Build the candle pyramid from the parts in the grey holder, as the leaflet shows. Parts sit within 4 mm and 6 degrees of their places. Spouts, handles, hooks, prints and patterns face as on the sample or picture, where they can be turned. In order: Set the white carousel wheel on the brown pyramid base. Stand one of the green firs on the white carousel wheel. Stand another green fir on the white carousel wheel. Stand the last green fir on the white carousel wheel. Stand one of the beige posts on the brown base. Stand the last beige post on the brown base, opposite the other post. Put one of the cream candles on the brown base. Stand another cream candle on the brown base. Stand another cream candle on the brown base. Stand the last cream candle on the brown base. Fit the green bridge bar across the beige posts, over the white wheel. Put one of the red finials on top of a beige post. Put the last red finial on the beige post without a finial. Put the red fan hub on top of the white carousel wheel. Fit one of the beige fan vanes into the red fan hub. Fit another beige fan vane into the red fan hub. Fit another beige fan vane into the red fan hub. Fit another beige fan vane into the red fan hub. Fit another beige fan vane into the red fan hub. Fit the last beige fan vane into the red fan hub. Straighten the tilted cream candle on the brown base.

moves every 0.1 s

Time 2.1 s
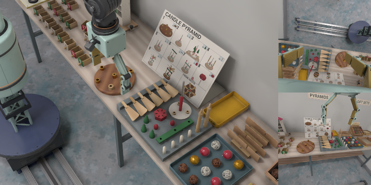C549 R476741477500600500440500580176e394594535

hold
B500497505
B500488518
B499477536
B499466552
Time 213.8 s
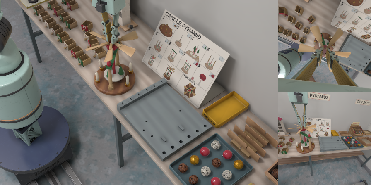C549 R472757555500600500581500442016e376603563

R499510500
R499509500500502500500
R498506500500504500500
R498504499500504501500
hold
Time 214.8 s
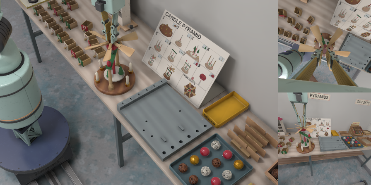C549 R471756555500600500578500438017e375603563

R500500500
hold
R499495501500499500509
R498486503500495500500
R495482509500487500500
R491487519500475500500
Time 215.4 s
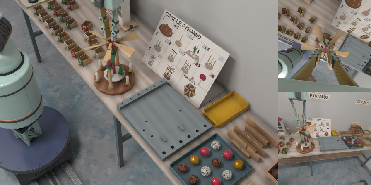C549 R470751556501600500583499445026e371602563

R487495527500464501500
R484500530498456501500
R484502530496453501500
R483502531492452501500
R484502530490453501500
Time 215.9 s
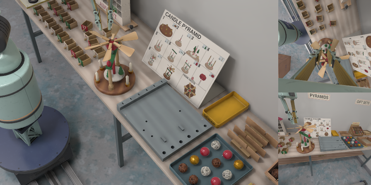C549 R463750571502600492598499519026e363600569

R484502529489456503500
R486502526488458504500
R486502526488460506500
R486503526488460508500
R486505525487460510500
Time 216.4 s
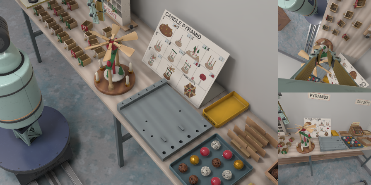C549 R455752585509596472556518581026e359600575

R486509525486460511500
R486515523484460513500
R487522519483459516500
R490528512482459519500
R492532505482459521500
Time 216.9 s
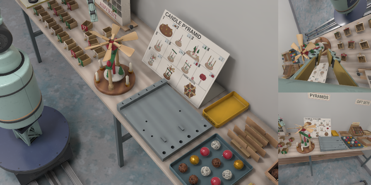C549 R448760596515586451480551584026e368603589

R495534500481460523500
R496534496480462524500
R498533493481463525500
R499531489481464527500
R502528485483466528500
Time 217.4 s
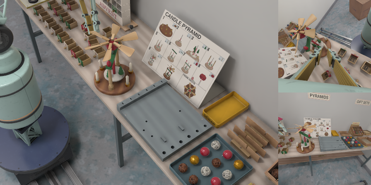C549 R446778593521572434415547525026e386613611

R504528484486469529500
R504524481490475524500
R505523480495483517500
R506521478498491509500
R507521478
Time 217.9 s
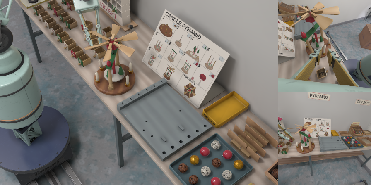C549 R448790584521568430402514484026e401622618

R506520479
R506520480
R505516484
R502509490
R501502496
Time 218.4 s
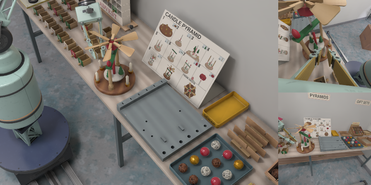C549 R452800574521568430402512483026e412627618

hold
R500501500
hold
hold
hold
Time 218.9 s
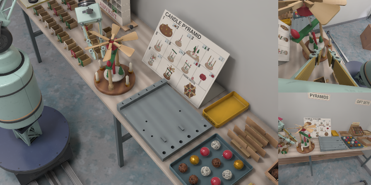C549 R452800573521568430402513483026e412627618

R501502497501500501500
R502505494502499501500
R503507492
R502508492
R502508493
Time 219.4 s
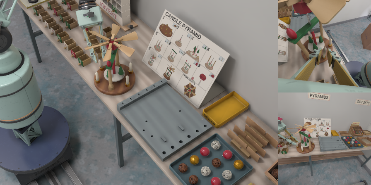C549 R453803570521570432402512482026e415628616

R501506493
R501504495
R501503497
hold
hold
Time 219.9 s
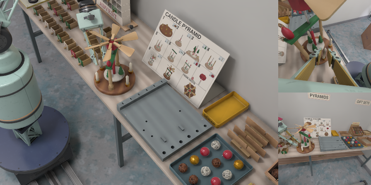C549 R453805568521570432402512482026e417630616

hold
R500500500500500500474
hold
hold
hold
hold
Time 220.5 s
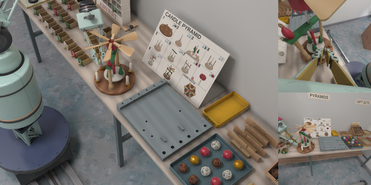C549 R453805568521570432402512482012e417630616

hold
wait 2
R500500501498500501500
R501499502495500501500
R501499504491500502500
R501500504489500502500
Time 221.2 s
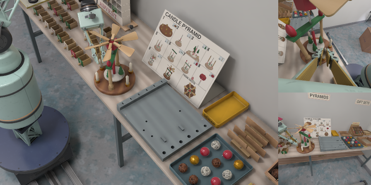C549 R453805569520566428402509481012e419632620

R502501505487500503500
R501501505487500503500
R501501505489500503500
R501500503491500502500
R501500502494500501500
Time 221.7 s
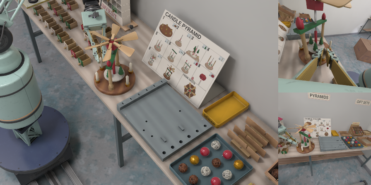C549 R454805572517550415402500481012e427644633

hold
hold
hold
R500501500500500500500
R500503500
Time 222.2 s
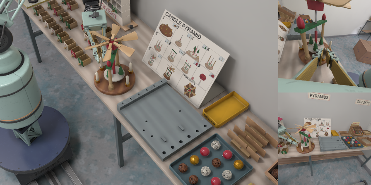C549 R454805572517549415402500481012e428646635

R500504500
R500504500
R500506500
R501507500
R501508499
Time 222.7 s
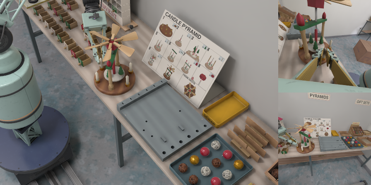C549 R454807572517548414402500481012e429648637

R501509499
R501509498
R501507498
R501506498
hold
hold
